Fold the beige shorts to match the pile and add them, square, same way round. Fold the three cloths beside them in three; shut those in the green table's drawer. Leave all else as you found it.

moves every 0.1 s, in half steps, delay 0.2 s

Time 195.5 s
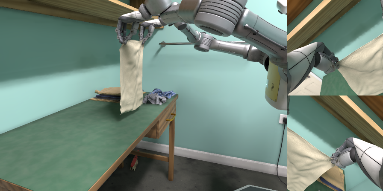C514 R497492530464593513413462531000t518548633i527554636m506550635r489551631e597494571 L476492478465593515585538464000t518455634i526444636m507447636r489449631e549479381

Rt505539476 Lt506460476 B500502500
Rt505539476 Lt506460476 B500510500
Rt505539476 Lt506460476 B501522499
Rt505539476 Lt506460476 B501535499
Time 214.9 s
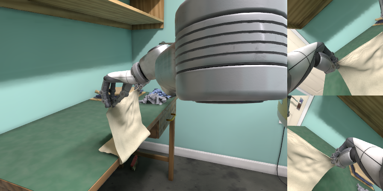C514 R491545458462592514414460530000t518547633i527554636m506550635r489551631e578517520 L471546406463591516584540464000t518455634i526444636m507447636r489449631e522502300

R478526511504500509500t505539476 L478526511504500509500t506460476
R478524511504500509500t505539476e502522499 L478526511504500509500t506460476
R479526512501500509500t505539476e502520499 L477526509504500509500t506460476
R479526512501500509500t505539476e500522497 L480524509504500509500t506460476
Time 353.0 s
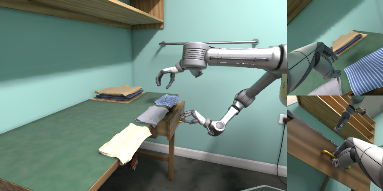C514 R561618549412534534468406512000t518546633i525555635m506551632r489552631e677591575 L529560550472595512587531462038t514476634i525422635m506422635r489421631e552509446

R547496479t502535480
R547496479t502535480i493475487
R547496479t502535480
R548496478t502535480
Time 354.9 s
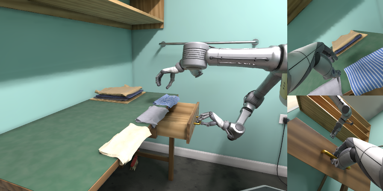C514 R586618539412534534468406512000t518546633i526555635m506550632r488552631e694593577 L529560550472595512587531462038t514476634i525422635m506422635r489421631e552509446

R528496488t501535481
R524496488t501535481
R517496493t501535481r501490494
Rt501535481
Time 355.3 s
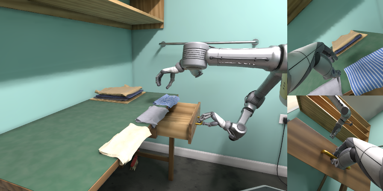C514 R588618538412534534468406512000t518546633i526555635m506550632r488552631e696594577 L529560550472595512587531462038t514476634i525422635m506422635r489421631e552509446

Rt501535481
Rt501535481
R514496492t501535481
R525496490t501535481
R534496486t501535481
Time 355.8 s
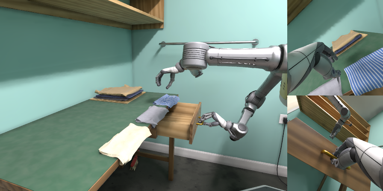C514 R589618538412534534468406512000t518546633i526554635m506550632r488551631e696594577 L529560550472595512587531462038t514476634i525422635m506422635r489421631e552509446

R536496485t500535481
R530496486t500535481
Rt500535481
Rt500535481
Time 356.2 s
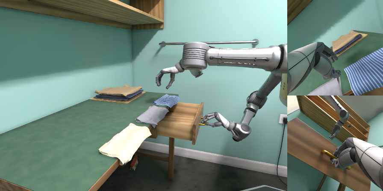C514 R594618536412534534468406512000t518546633i526554635m506550632r488551631e699594577 L529560550472595512587531462038t514476634i525422635m506422635r489421631e552509446

Rt500535481r502490494
Rt500535481
R515496494t500535481
R524496488t500535482i492475487r499492495
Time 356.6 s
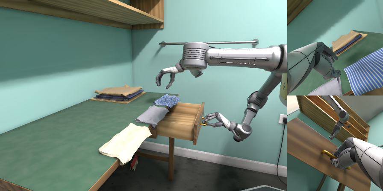C514 R594618536412534534468406512000t518546633i526554635m506550632r489552631e700594577 L529560550472595512587531462038t514476634i525422635m506422635r489421631e552509446

R533496484t500534482
R536496485t500535482
R530496486t500535481
R520496491t500535481m499494497
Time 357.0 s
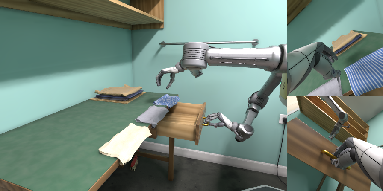C514 R598618534412534534468406513000t518546633i526555636m506550632r489552630e702595576 L529560550472595512587531462038t514476634i525422635m506422635r489421631e552509446

Rt500535481
Rt500535481
Rt500535481
R515496494t500535481
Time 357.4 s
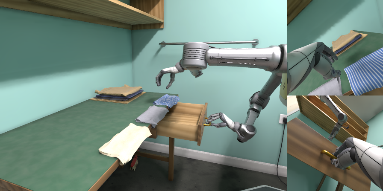C514 R600618533412534534468406513000t518545633i526554635m505549632r489552630e703595576 L529560550472595512587531462038t514476634i525422635m506422635r489421631e552509446

R525496490t500535481e506500501
R532496487t500535481i492474486
R536496485t500535481
R530496486t500535481m500494496
R520496491t500535481
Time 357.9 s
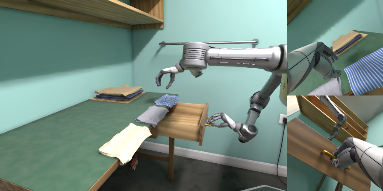C514 R602618532412534534468406512000t518546633i526555636m505549632r489552630e704595576 L529560550472595512587531462038t514476634i525422635m506422635r489421631e552510446

Rt500535481
Rt499535481
Rt499535481
R515496494t499535481
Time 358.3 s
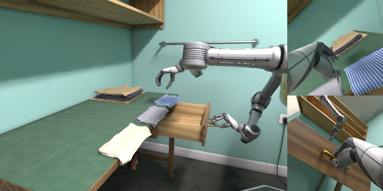C514 R605618531412534534468406512000t518545633i525554635m504549632r488551630e706595576 L529560550472595512587531462038t514476634i525422635m506422635r489421631e552509446

R525496490t499535481
R532496487t499535481
R536496485t499535481
R531496488t499535481
Rt499535482m502494496
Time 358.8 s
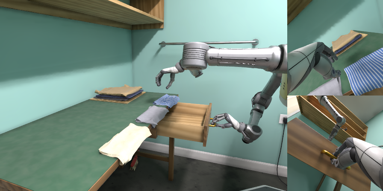C514 R607618530412534534468406512000t518545633i525554635m504549632r488551630e708595576 L529560550472595512587531462038t514476634i525422635m506422635r489421631e552509446

Rt498535482
Rt498534481
Rt498535481m500495497
R515496494t498535481
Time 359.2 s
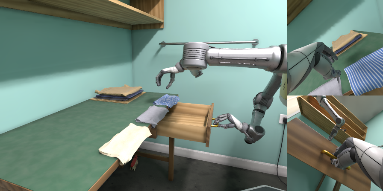C514 R610618529412534534468406512000t518545633i525554635m506549632r489551630e709595576 L529560550472595512587531462038t514476634i525422635m506422635r489421631e552510446

R525496490t498535482
R531496488t498535481i492473486
R532496487t498535481
R528496488t498535481
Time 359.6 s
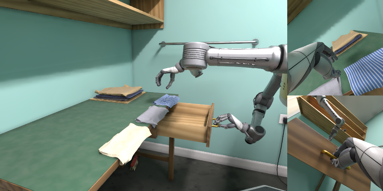C514 R611618529412534534468406512000t518545633i525554635m507549632r489551630e710595575 L529560550472595512587531462038t514476634i525422635m506422635r489421631e552510446

Rt498535481i492472485
Rt498535481
Rt498535481
Rt498535481
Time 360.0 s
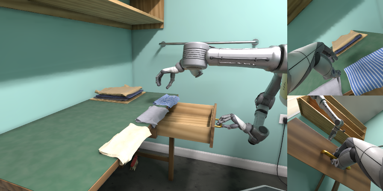C514 R614618528412534534468406513000t518545633i526555636m507549632r489551630e712596575 L529560550472595512587531462038t514476634i525422635m506422635r489421631e552510446

R515498494t498535481
R523498491t498535481
R531498488t498535481
R532498487t498535481
R529498489t498535481r501493496
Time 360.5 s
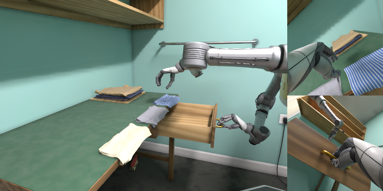C514 R616618527412534534468406513000t518545633i525555636m507549632r489551630e713596575 L529560550472595512587531462038t514476634i525422635m506422635r489421631e552510446

Rt498535481e503498500
Rt498535481
R509498496t498535481r499494497
Rt498535481r499495497
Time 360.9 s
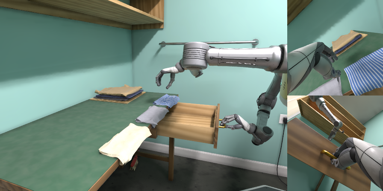C514 R619618526412534534468406513000t518545633i525555636m507549632r490551630e715596574 L529560550472595512587531462038t514476634i525422635m506422635r489421631e552510446

R514498495t498535482r499494497
R521498492t498535482r500493496
R526498489t498535481
R529498489t498535481
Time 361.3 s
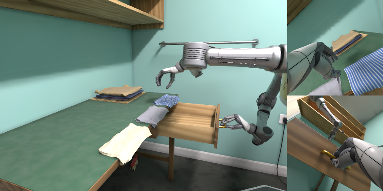C514 R620618525412534534468406513000t518545633i525555636m507549632r488551630e715595574 L529560550472595512587531462038t514476634i525422635m506422635r489421631e552509446

R523498491t498535481
R521498492t505540477i493474486r501496498
Rt505540477
Rt505539477
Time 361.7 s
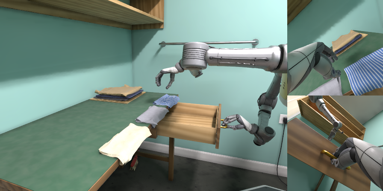C514 R621618525412534534468406513000t518545633i525555636m507549632r488552630e716595574 L529560550472595512587531462038t514476634i525422635m506422635r489421631e552509446

Rt505539477
R513494494t502521491i496486494m499497498r500497499
R503494498t500499500i500499500m500499500r500499500
R500496500i501500500m500501500r500501500
R500496500i501500500
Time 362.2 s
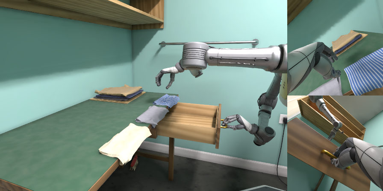C514 R621618525413534534468406512000t518546633i525556636m508550632r489553631e716596574 L529560550472595512587531462038t514476634i525422635m506422635r489421631e552509446

Rt500500499i499500499m500502500r500502500
Ri499501499m501503500
Rt499496500i500505499m501507501r500505500
Rt498491501i500510500m501511502r500509499
